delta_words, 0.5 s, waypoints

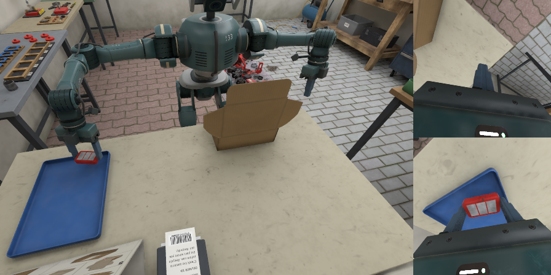R -413 555 429, -1 98 -21, 100 0 -5, 74. L 426 478 703, 4 98 -17, 80 7 60, 0. Base. Camera 618, 1 73 68, 100 -1 0

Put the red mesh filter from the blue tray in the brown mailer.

R right 185 up 39 away 63 ccw 3 close 2 L right 0 open 1 B500500500
